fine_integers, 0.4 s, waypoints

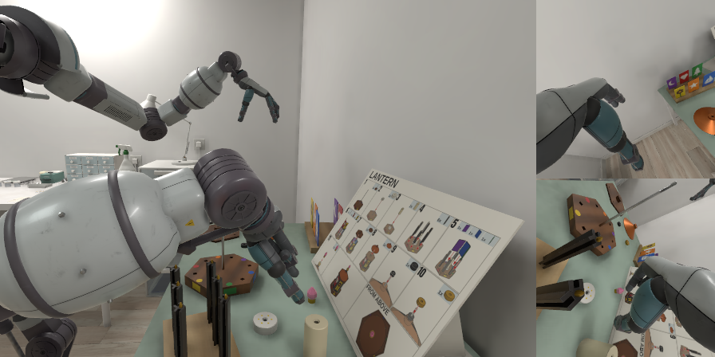R 744 -240 91, 54 -5 -84, 8 100 0, 40, tips 21 17 153, 21 100 155, 8 54 93. L 701 502 398, 0 0 -100, -100 0 0, 119, tips 21 14 152, 30 -130 154, 6 -130 154. Base. Camera 657 -726 371, 7 98 -18, 100 -7 2
74385,-23990,9060,994,25644,-348,3987,2118,1657,15298,2140,9966,15455,845,5402,9330,70085,50201,39839,-22201,22221,-26,11900,2136,1350,15194,2995,-12958,15361,581,-13010,15448,0,0,0

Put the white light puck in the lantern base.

72470,-24242,8986,6787,24837,-2078,3989,2116,1682,15297,2175,9944,15477,846,5403,9342,70079,50214,39838,-22198,22216,-14,11900,2136,1350,15194,2995,-12958,15361,581,-13009,15449,6,0,3
